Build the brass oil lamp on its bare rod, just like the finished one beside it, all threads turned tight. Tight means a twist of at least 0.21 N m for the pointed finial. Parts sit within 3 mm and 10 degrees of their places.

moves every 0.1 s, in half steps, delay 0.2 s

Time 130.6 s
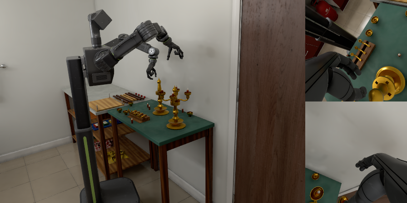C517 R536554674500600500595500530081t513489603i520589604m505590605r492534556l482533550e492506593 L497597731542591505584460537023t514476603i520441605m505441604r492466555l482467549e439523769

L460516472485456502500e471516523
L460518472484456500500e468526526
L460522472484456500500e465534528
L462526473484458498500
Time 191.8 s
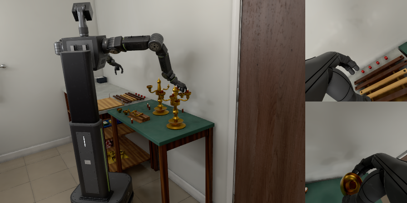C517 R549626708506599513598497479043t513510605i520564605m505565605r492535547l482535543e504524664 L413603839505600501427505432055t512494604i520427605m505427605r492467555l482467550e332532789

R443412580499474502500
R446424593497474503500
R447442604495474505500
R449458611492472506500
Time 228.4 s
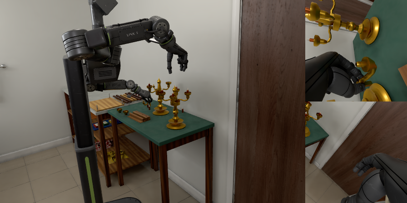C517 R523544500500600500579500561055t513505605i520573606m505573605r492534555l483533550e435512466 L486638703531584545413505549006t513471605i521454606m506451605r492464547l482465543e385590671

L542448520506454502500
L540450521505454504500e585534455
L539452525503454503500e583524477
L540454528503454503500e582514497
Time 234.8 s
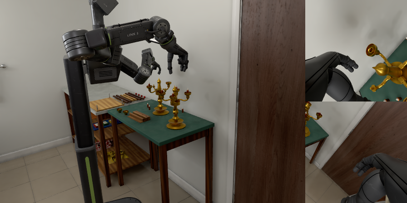C517 R523545500500600500579500561055t513505605i520573606m505573605r492534555l483533550e435512466 L498590737479595523418496443069t513501604i520420606m505419605r492466554l482466549e478576647

L377566533483508487500r500500501e524392594
L383580526485506488500e502412606
L390592516484506489500e483438607
L395598511486504490500e466462609
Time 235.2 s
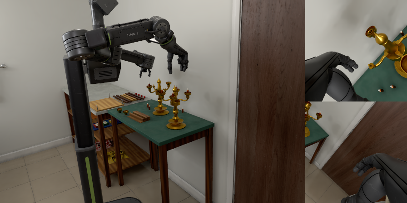C517 R523545500500600500579500561055t513505605i520573606m505573605r492534555l483533550e435512466 L477597744488598514415497448069t513501604i520420606m505419605r492466555l482467550e488554659

L401602504486504490500e453484603
L404606501488502491500e444494601
L408610494488500492500e433498600
L412612488489498493500e424500597
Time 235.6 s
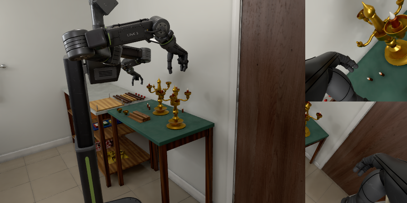C517 R523545500500600500579500561055t513505605i520573606m505573605r492534555l483533550e435512466 L460614745495600506413498450069t513501604i520420606m505419605r492466555l482467550e483546676

L416614481489498493500e415510591
L421614476489496493500e415536570
L427616472489496493500e419562546
L432612469489494493500e422580526
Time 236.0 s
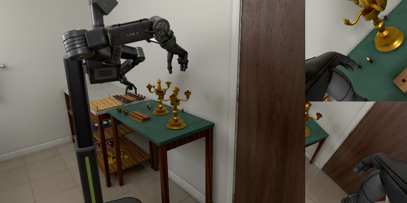C517 R523545500500600500579500561055t513505605i520573606m505573605r492534555l483533550e435512466 L446633743499600500414499450069t513501604i520420606m505419605r492466555l482467550e471547693

L441598467491494494500e434574513
L454576473493494494500e449568498
L470548481e471548492
hold
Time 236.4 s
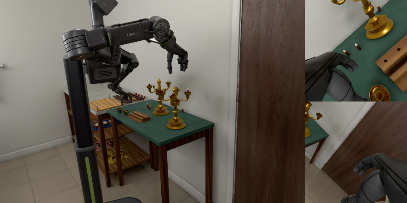C517 R523545500500600500579500561055t513505605i520573606m505573605r492534555l483533550e435512466 L436651738504600494415500447069t513501604i520420606m505419605r492466555l482467550e458558699

hold
hold
hold
L499518498t500496500i500502500m500503500
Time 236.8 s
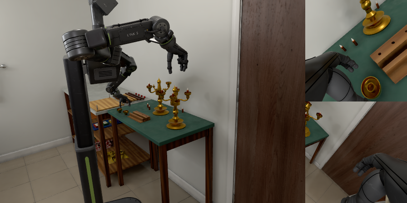C517 R523545500500600500579500561055t513505605i520573606m505573605r492534555l483533550e435512466 L433656736505600493416500446069t513501604i520420606m505419605r492466555l482467550e454564698

L499536496t500494500i500504500m500505500e490532483
L499548496t500494500e484548475
L502550494t500494500i500504500m500505500e483550471
L502544494t500494500i500504500m500505500e484542475
L501534496t500495500i500504500m500505500e489532480
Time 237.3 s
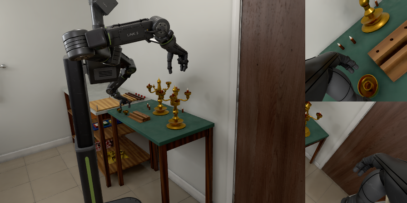C517 R523544500500600500579500561055t513505605i520573606m505573605r492534555l483533550e435512466 L433660736505600493416500446060t513496604i520423606m505424605r492466555l482467550e453568696

Lt500495500i500504500m500505500
Lt500495500i500504500m500505500
L498502499i500504500m500505500
Lt500501500i500504500m500502500
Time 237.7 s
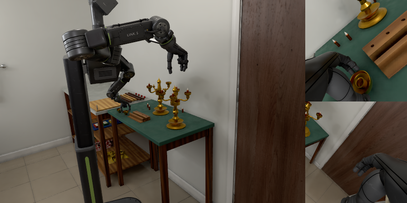C517 R523545500500600500579500561055t513505605i520573606m505573605r492534555l483533550e435512466 L434666735505600492416500446049t513490604i520428606m505429605r492466555l482467550e451574693

Li500504500m500500499
Li500505500
Lt500494500i500501500m500503500
Lt501487499i500503500m500506500r500500498l500500498
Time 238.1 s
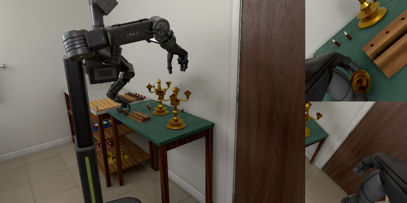C517 R523545500500600500579500561055t513505605i520573606m505573605r492534555l483533550e435512466 L434667735505600493416500446046t513491604i520432606m505432605r492466555l482467550e451574692

Lt501482498i499505499m500508499
Lt501484498i499506499r500500497
Lt501484498i499508499m500509498l501500498
L500496500r500500498e504504495
L498482499r500500498l500500498e512498495
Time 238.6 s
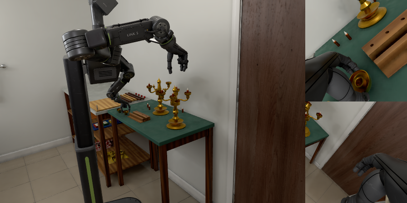C517 R523545500500600500579500561055t513505605i520573606m505573605r492534555l483533550e435512466 L434667735505600493416500446043t513488605i520432605m505433605r492467553l482467548e451574692

L498460499t500484497r500500498l500500498
L504442501
L515430504r500500498l500499498
L535422508
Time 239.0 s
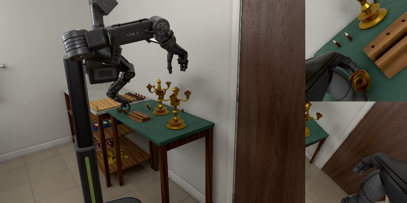C517 R523544500500600500579500561055t513505605i520573606m505573605r492534555l483533550e435512466 L434664735505600493416500446042t513488605i520433605m505433605r492467551l482467546e452574692

L560414514498500499500e563432498
L580406518r500499499l500499499e569418496
L590400520e564392507
L592398521499498498500e558380508
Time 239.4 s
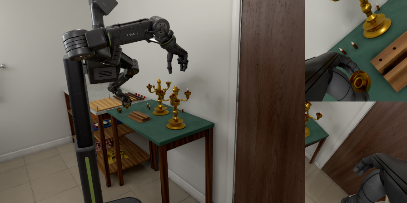C517 R523544500500600500579500561055t513505605i520573606m505573605r492534555l483533550e435512466 L439652736505600493416500446042t513488605i520433605m505433605r492467549l482466544e461566692

L590396520e552384500
L590396520496500499500r499499499e550398485
L590396520e546406475
L591396523496500501500
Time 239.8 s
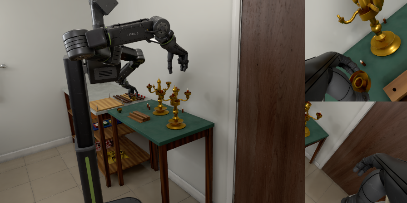C517 R523545500500600500579500561055t513505605i520573606m505573605r492534555l483533550e435512466 L454636740505600492416500445042t513488605i520433605m505433605r492466548l482465543e471548692

L593396525
L596400528498500499500
L600406529498502499500e519428474
L603422534e511444484
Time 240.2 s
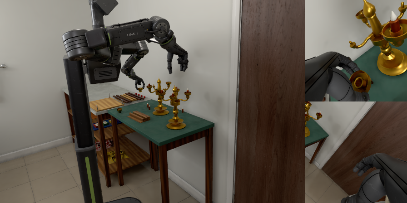C517 R523545500500600500579500561055t513505605i520573606m505573605r492534555l483533550e435512466 L469618743505599490416498446042t513488605i520433605m505433605r491465548l482465543e479533688

L607442542e505464491
L595472540e500494500
L570504532502500499500
L540522519
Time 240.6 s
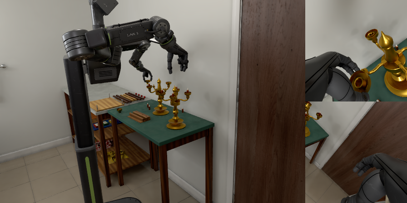C517 R523545500500600500579500561055t513505605i520573606m505573605r492534555l483533550e435512466 L487605749504599489416498446042t513488605i520433605m505433605r491465548l482465543e481523684

hold
hold
L498504499501500498500
hold
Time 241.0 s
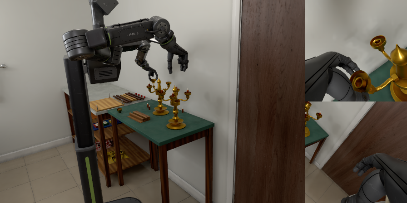C517 R523545500500600500579500561055t513505605i520573606m505573605r492534555l483533550e435512466 L496606753505599489416498446042t513488605i520433605m505433605r491465548l482465543e481526685

hold
hold
hold
L495500496505500497500
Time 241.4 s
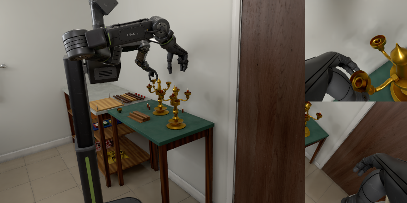C517 R523545500500600500579500561055t513505605i520573606m505573605r492534555l483533550e435512466 L496607753505599490416499446042t513488605i520433605m505433605r491465548l482465543e481526685

L493504496509500496500
L493504494509500496500
L495506496
L496508499
L498514499
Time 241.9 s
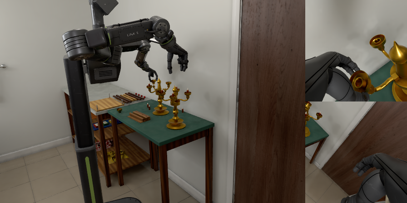C517 R523545500500600500579500561055t513505605i520573606m505573605r492534555l483533550e435512466 L496608753507600493416502446042t513488605i520433605m505433605r491465548l482465543e482527684

L498516499
L498518499
L498516499
L498512499
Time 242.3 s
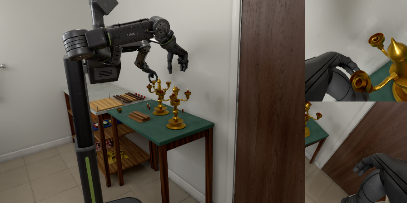C517 R523545500500600500579500561055t513505605i520573606m505573605r492534555l483533550e435512466 L496610753507600494416503446042t513488605i520433605m505433605r491465548l482465543e482528684

L498506499
L498502499
hold
hold
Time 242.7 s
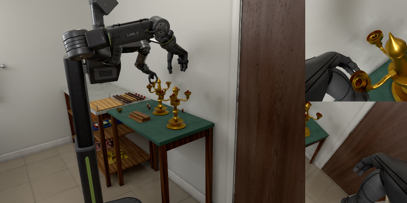C517 R523545500500600500579500561055t513505605i520573606m505573605r492534555l483533550e435512466 L496612753507600494416503446042t513488605i520433605m505433605r491465548l482465543e481530684

Lt501488498i499505499m500507498r500499499
L498496499t500496500i500502500m500502500r500499500
L498492499t500501500i500499500m500499500r500501500
L498484501t500501500i500498500m500499500r500501500
L496464501t500501500i500498500m500498500
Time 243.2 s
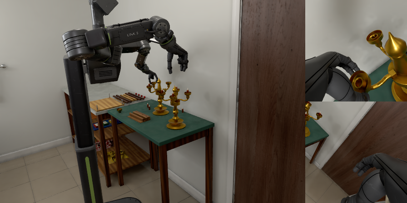C517 R523545500500600500579500561055t513505605i520573606m505573605r492534555l483533550e435512466 L496612753507600494416503446044t513489605i520433605m505432605r491464547l482465543e482530684

L493446504500498500500t500502500i500497500m500498500e501458498
L484448506496488499500t500505500i500495500m500495500r500500501l500500501e499460502
L476462512491478495500i500496500m500496500r500500503l500501503e494468507
L466484518486468492500r500501503e487482517
